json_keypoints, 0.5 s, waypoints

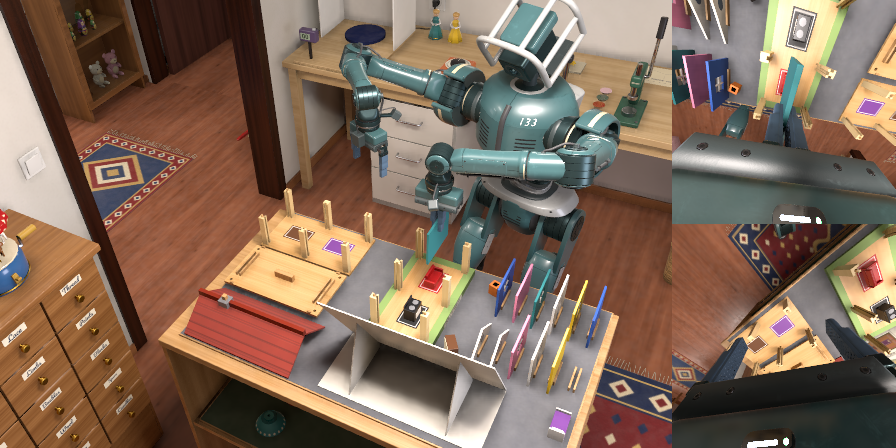R 400 -257 296, 0 0 -100, 18 98 0, 110. L 458 28 261, 0 0 -100, 25 -97 0, 5. Base. Camera 1546 820 1419, -52 -56 -65, -69 72 -6
{"right": {"points": [400.1, -257.8, 416.2, 388.5, -321.2, 295.9, 411.3, -193.2, 296.4]}, "left": {"points": [458.7, 27.7, 380.9, 461.4, 15.8, 260.9, 455.2, 40.1, 261.0]}, "base": [0.0, 0.0, 0.000]}

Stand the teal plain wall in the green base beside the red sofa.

{"right": {"points": [400.1, -257.8, 416.2, 388.5, -321.2, 295.9, 411.3, -193.2, 296.6]}, "left": {"points": [456.7, -60.8, 366.8, 459.1, -70.6, 246.8, 454.2, -51.2, 246.8]}}
